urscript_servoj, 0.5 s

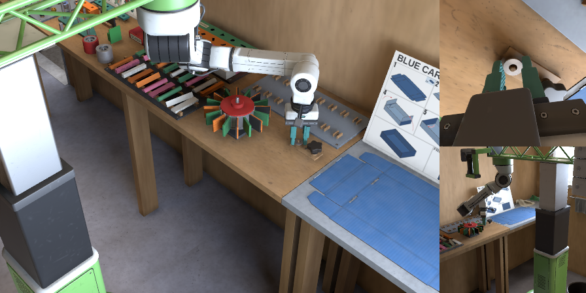R joints -45 53 97 101 -52 -91 -101, 707 -121 16, 0 0 -100, 68 -74 0, 27. Torso joints 540. Base. Camera -415 -911 1161, 53 54 -65, 70 -71 -1
servoj([-0.7789, 0.9213, 1.6907, 1.7698, -0.9130, -1.5932, -1.7658])
rq_move(183)
set_torso([0.540])
set_base([0.000, 0.000, 0.0000])

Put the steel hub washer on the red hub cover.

servoj([-0.7948, 0.9686, 1.6526, 1.8494, -0.9700, -1.6581, -1.7951])
rq_move(255)
set_base([0.000, 0.000, 0.0002])
